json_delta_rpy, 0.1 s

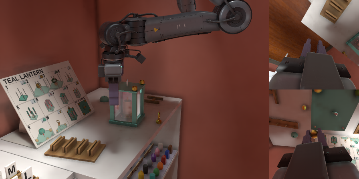R 280 -170 222, 1 0 -100, -7 100 0, 24. L 201 290 244, 0 0 -100, 22 -98 0, 24. Base. Camera 13 1056 522, 15 -94 -30, -99 -16 0

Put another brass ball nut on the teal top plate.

{"right": {"position": {"x": -1.6, "y": 0.7, "z": 0.6}, "rotation": {"roll": 0.0, "pitch": -0.1, "yaw": 1.4}, "grip": 0.15}}
